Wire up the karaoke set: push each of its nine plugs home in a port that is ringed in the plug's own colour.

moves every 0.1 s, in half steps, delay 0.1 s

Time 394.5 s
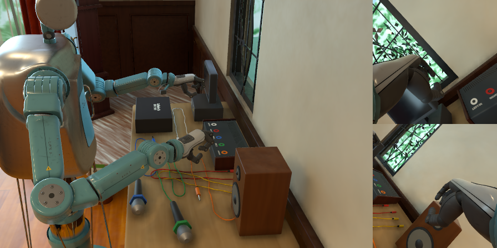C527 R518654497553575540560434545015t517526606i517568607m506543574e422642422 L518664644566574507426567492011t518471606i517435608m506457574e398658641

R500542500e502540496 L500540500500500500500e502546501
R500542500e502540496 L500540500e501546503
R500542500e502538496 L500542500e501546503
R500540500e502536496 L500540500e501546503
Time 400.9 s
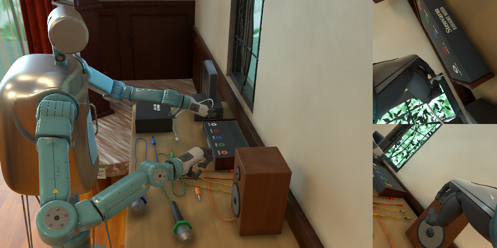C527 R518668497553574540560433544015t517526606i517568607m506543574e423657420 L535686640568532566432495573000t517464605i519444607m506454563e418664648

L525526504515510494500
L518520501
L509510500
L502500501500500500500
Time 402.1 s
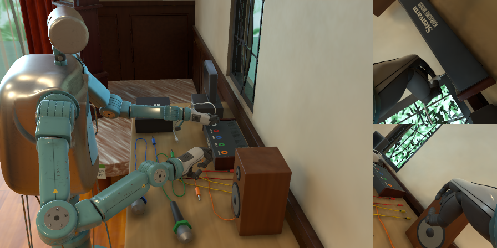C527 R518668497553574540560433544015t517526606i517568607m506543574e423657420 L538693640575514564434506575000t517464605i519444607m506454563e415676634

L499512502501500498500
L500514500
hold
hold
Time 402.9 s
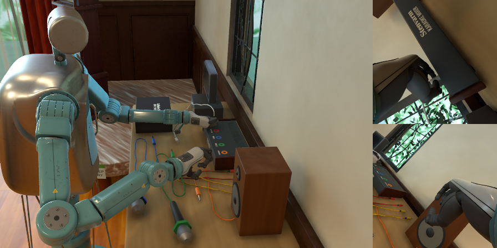C527 R517668497553574541559433544015t517526606i517568607m506543574e423657420 L538696641575513564434507575000t517464605i519444607m506454563e414680629

L496518503
L496522503
L495524504
L495528504
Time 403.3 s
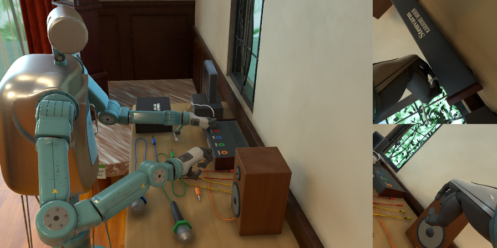C527 R517668497554574541559433544015t517526606i517568607m506543574e423657420 L537696641576512564435507575000t516464605i519444608m506454563e414680627

L495530504
L493528505
L493530505t504480487
L493532505
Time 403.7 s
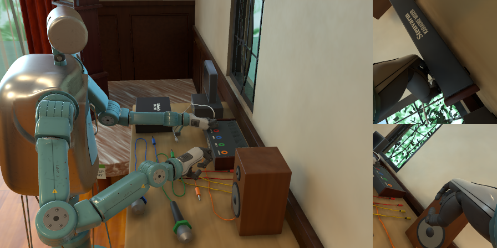C527 R517668496554574541559433544015t517526606i517568607m506543574e423657420 L538697641576512564435508576000t516463605i518443608m506454563e415681625

hold
hold
hold
R507502520500508500500 L496518503t506483489i504518487
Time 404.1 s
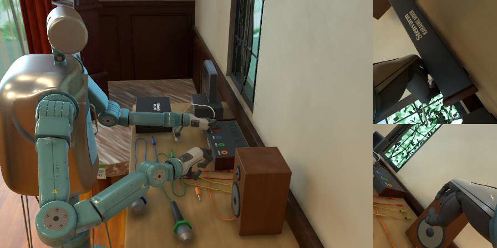C527 R517668496554574541559433544015t517526606i517568607m506543574e423657420 L538698641576512564435508576000t514463605i518443608m506454563e415681625

R513506539500518500500 L497510501t503493496i502509495
R520512561498528499500 L500504500t500501500i500501500
R522518573497534501500 L501500498t500501500i500499500
R525522584500542500500 L501498498t500501500i500499500
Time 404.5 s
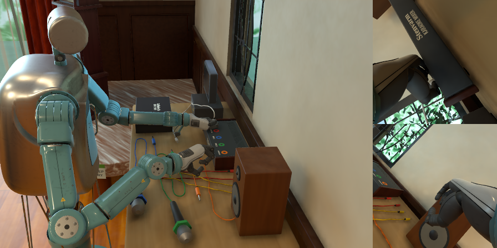C527 R520670505559574532565433536015t517526606i517568607m506543574e424672434 L538698641575513564434507575001t513464606i518442609m506454563e415681626

R527528589500546500500 L497496496t500502500i500498499
R525530584500542500500e492546675 L490494493t500504500i499496499m500500501
R519530570500536500500e500516623 L483492486t502503500m500501503
R515526549498526499500e504504568 L472486476496500500500t502505501i499495500m500502506
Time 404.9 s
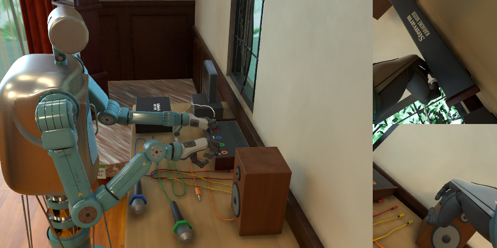C527 R526676523565575512574434512015t517526606i517568607m506543574e424690477 L536697639575513564434507575007t514468606i518438608m506455564e412681627

R510522533498516499500e508500536 L465482468488498501500t503502500m500502507
R505514516e504500514 L462474466472498501500t502504500i500496500m500501507
R502506505500502500500e503500504 L461470467455498503500m500500505
R500500500 L463466471446496503500i500498500
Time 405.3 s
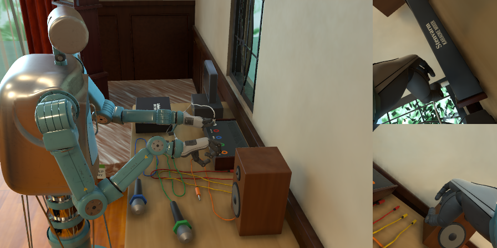C527 R528679527566575507574433508015t517526606i517568607m506543574e425690482 L529693633574523563433517573011t516472606i517434608m506457572e407682630

L465464472445496505500m500500502
L469460474445498505500m500500501
L469456477445498505500
L472454480444496502500
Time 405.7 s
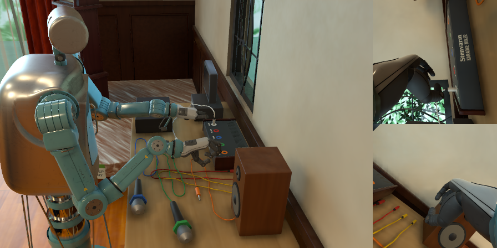C527 R528679527566574507574433507015t517526606i517568607m506543574e425690482 L522686627572548550431541560014t517473606i517433608m506457574e402680636

L470454484444496502500
L466454486445496505500
L464456492445496505500
L462460495445496505500
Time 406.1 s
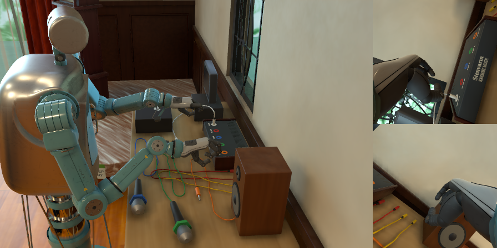C527 R528679527566574507574433508015t517526606i517568607m506543574e425690482 L514676622569568526428560534014t517473606i517433608m506457574e397680639

L459464500446496503500e470496513
L461470504452498501500
L465476506459498500500
L472480505471498503500
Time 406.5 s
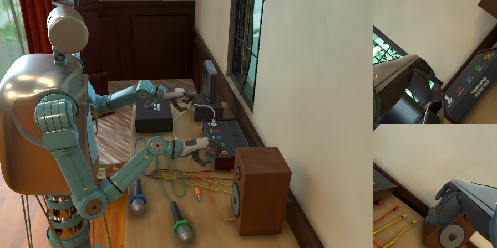C527 R528679527566574507574433508015t517526606i517568607m506543574e425690482 L506670622567574504426567512014t517473606i517433608m506457574e393679641

L478486504483498502500
L487492502
L495498502
hold
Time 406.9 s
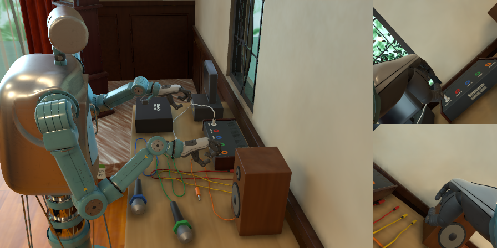C527 R528679527566575507574433508015t517526606i517568607m506543574e425690482 L502668622567574497426567504014t517473606i517433608m506457574e389679642

hold
B500500501
B499502508
B497504522
B495507537
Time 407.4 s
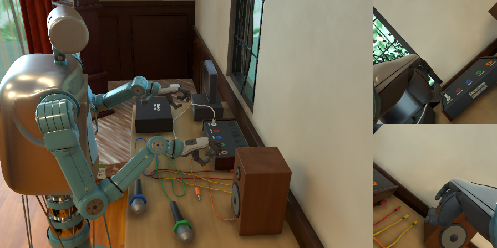C527 R528679530566575508574433509015t517526606i517568607m506543574e425690482 L501668625567575498426567503014t517473606i517433608m506457574e388679642

B494509551
B492511561
B491512567
B491513570
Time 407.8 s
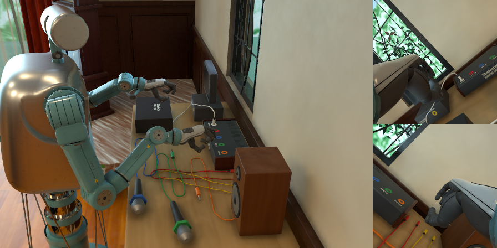C527 R522679562564575520571433522015t517526606i517568607m506543574e430690496 L478668650566574511426567489014t517473606i517433608m506457574e362679645

B491513569
B492512564
B493510555
B494507544
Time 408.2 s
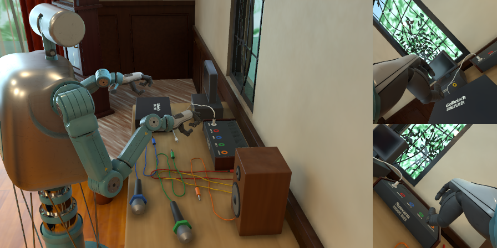C527 R511679590559574531566433535015t517526606i517568607m506543574e432690508 L452668669563574522429567476014t517473606i517433608m506457574e342679645

B496505530
B498503515
hold
hold
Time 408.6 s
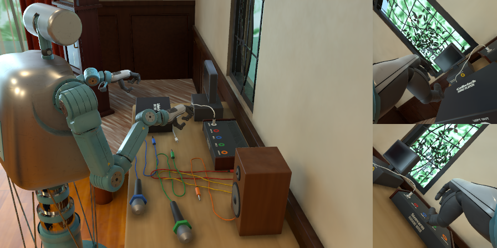C527 R505679601557575535563433540015t517526606i517568607m506543574e433690515 L440668676561574527432567471014t517473606i517433608m506457574e329679642

hold
hold
hold
R493504492498504508500e506500497
R484510483498508517500e512498491
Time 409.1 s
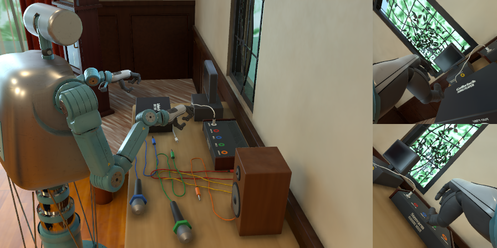C527 R505679601557575535563433539015t517526606i517568607m506543574e433690515 L440668675561574527431567471014t517473606i517433608m506457574e330679642

R478520477496514525500e517496489
R475530475495516531500e521496491
R474540472495520538500e523496494
R475548471493522542500e524494497
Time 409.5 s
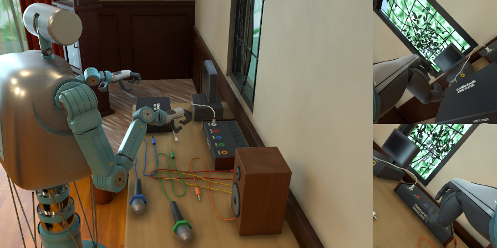C527 R500684596544585528579448534015t517526606i517568607m506543574e437689512 L440668675561574527431567471014t517473606i517433608m506457574e330679642

R475552471492522544500e527492501
R475554471492522544500e528492499
R477556472492524544500e528492499
R480556473493522542500e526490498
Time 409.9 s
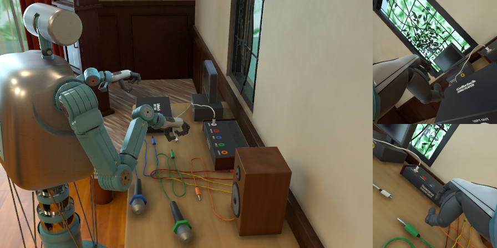C527 R493696589519596519595477521015t517526606i517568607m506543574e442688512 L440668675561574527431567471014t517473606i517433608m506457574e330679643

R483554477494518536500e511496497
R485548481496512525500
R487542486498506512500
R490534490
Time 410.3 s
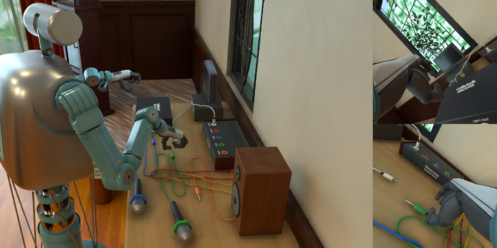C527 R490706585501599514599498511015t517526606i517568607m506543574e443687511 L440668675561574527431567471014t517473606i517433608m506457574e330679642

R494520494
R498508499500500500500
hold
R500500500
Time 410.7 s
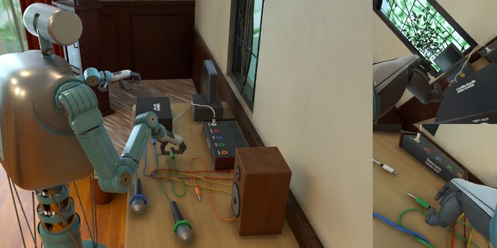C527 R488710584499599514599500510015t517526606i517568607m506543574e441688509 L440668675561574527431567471014t517473606i517433608m506457574e330679642

hold
hold
R500504509500498500500
R498508520500496500500
R497516526500496500500
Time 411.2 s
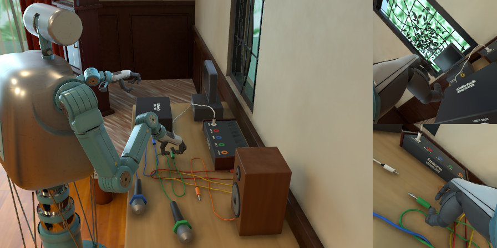C527 R488711585499599514599500511015t517526606i517568607m506543574e441688509 L440668675561574527431567471014t517473606i517433608m506457574e330679643

R500522525500496500500e514496508
R499526518e520494497
R500524509500498500500t500503500i500498500e517494493
R500518504t500505500i500496500
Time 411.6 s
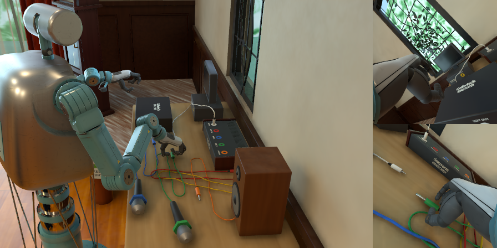C527 R488716589498599514599500513014t517526606i517567607m506543574e444687511 L440668675561574527431567471014t517473606i517433608m506457574e330679643

R501512503i500496500
R499508502i500496500
Ri501496500
Rt501502500i501496500
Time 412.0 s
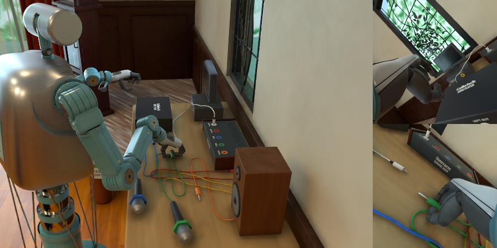C527 R488717590498599514599500514008t517530606i518563607m506543574e444687511 L440668675561574527431567471014t517473606i517433608m506457574e330679642

Rt501503500i500496500
Rt501504500i500496500
Ri500496500
Rt501502499i501498499
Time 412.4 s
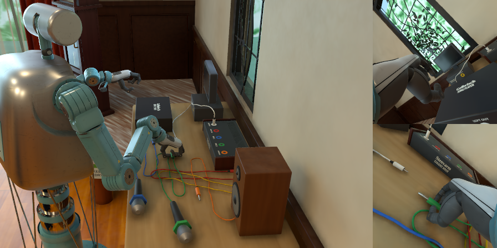C527 R488717590498599514599500514004t517532606i518559608m506543574e444687511 L440668675561574527431567471014t517473606i517433608m506457574e330679642

Rt501509497i501492496m500500497
Rt502514493i503487492
Rt502515493i503486492m500500497
R501500498t502517491i503484490m500500497
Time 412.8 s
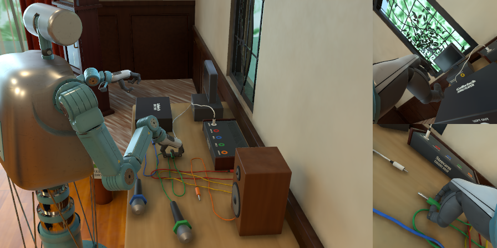C527 R488718590498599514599500514002t517534605i518557607m506543571e444687511 L440668675561574527431567471014t517473606i517433608m506457574e330679642

R503482499t503518491i504483490m500500497
R505462498498500499500t503519490i504482489m500500497
R506446501491492491500m500500497
R510442503480484482500m500500497
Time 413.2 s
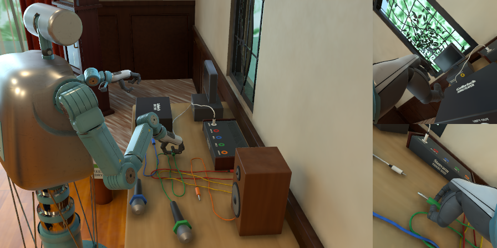C527 R488713589499599513599499514001t518534605i518557608m507543568e445687512 L440668675561574527431567471014t517473606i517433608m506457574e330679643

R517438507471478473500m500500497
R523436508466476470500
R528438506464474469500m500501498
R536444506464472469500e557464517
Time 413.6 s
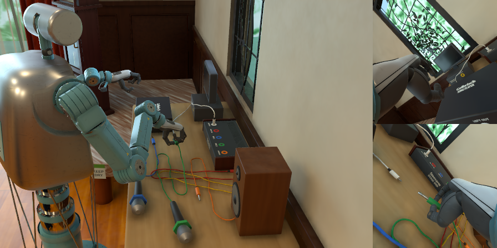C527 R494698590520597490593484534001t518534605i518557608m507544564e455682518 L440668675561574527431567471014t517473606i517433608m506457574e330679643

R543450505465472468500
R547454505465472468500
R550460504464472469500
R553462503464472469500
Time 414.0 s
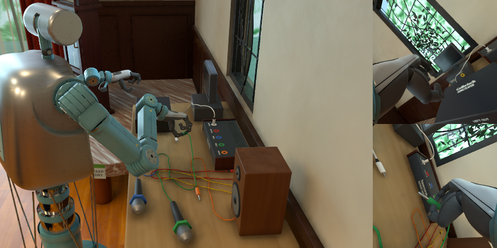C527 R503689590542587475581476554001t518534605i518557608m507544563e463676519 L440668675561574527431567471014t517473606i517433608m506457574e330679642

R555466503465474468500
R557470504465472468500
R558476502465472468500
R561480501465472468500
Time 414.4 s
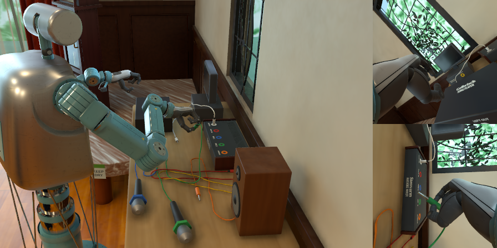C527 R517681590569563465560477577001t518534605i518557608m507544563e473668517 L440668675561574527431567471014t517473606i517433608m506457574e330679642

R564488500465472468500e535466473
R566494499465472468500
R566504499464472469500
R566512499466472470500
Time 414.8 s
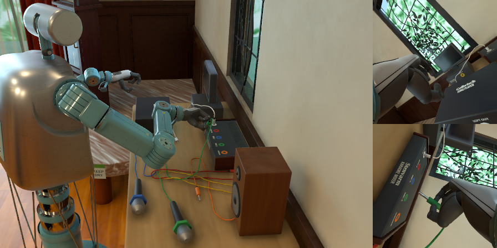C527 R529678590586540467541486590001t518534605i518557608m507544563e478663513 L440668675561574527431567471014t517473606i517433608m506457574e330679643

R557520499470476472500
R547526501476480478500
R538526502486488488500
R529524502496494495500
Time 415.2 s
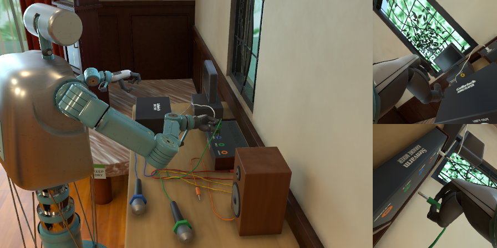C527 R541682591595517475525499597001t518534605i518557608m507544563e481659509 L440668675561574527431567471014t517473606i517433608m506457574e330679643

R515516501
R504506500500500500500
R500500500
hold
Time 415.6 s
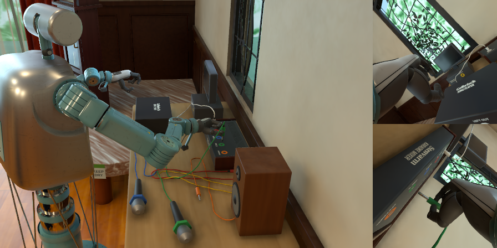C527 R544684591596516476524500597001t518534605i518557608m507544563e481660509 L440668675561574527431567471014t517473606i517433608m506457574e330679643

hold
R497510501502500496500
R494520499504500493500
R494522499502500492500
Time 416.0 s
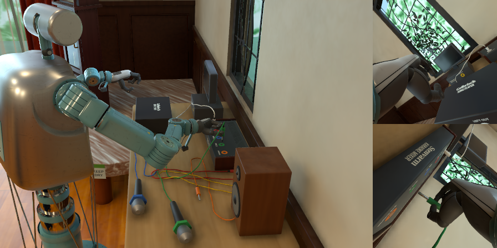C527 R544685591596515476524499597001t518534605i518557608m507544563e480660509 L440668675561574527431567471014t517473606i517433608m506457574e330679643

R497518501
R499514502
R500512500
R501508498
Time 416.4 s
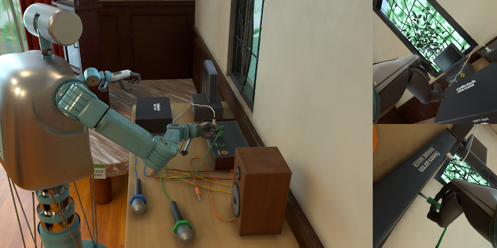C527 R543689591596512476524497597001t518534605i518557608m507544563e479662510 L440668675561574527431567471014t517473606i517433608m506457574e330679643

hold
hold
hold
R500510500
R500520500
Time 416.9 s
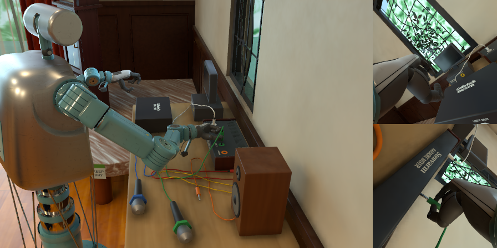C527 R543690591596512476524497597001t518534605i518557608m507544563e478663510 L440668675561574527431567471014t517473606i517433608m506457574e330679643

R500520500
R498516499
R498516499
R499518497
